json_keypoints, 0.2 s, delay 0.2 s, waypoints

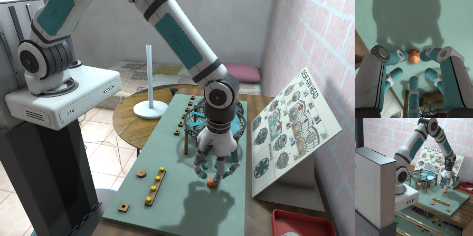R 609 11 74, 0 0 -100, -52 86 0, 43, tips 0 -30 147, 28 -9 146, 17 24 146, -17 24 147, -28 -9 147. Base. Camera 731 -505 567, -35 78 -52, 91 41 0
{"arm": {"points": [609.5, 10.7, 193.8, 625.7, -16.6, 73.9, 593.1, 37.7, 73.8], "thumb": [0.0, -29.8, 146.6], "index": [28.4, -9.2, 146.3], "middle": [17.0, 24.2, 146.5], "ring": [-17.2, 24.0, 146.7], "little": [-28.1, -9.3, 146.5]}, "base": [0.0, 0.0, 0.000]}

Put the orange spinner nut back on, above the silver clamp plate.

{"arm": {"points": [609.9, 10.6, 162.8, 626.1, -16.8, 42.9, 593.4, 37.6, 42.8], "thumb": [0.0, -30.4, 146.5], "index": [28.7, -9.4, 146.4], "middle": [17.1, 24.6, 146.6], "ring": [-17.1, 24.2, 146.2], "little": [-28.4, -9.4, 146.7]}, "base": [-0.1, 0.0, 0.000]}
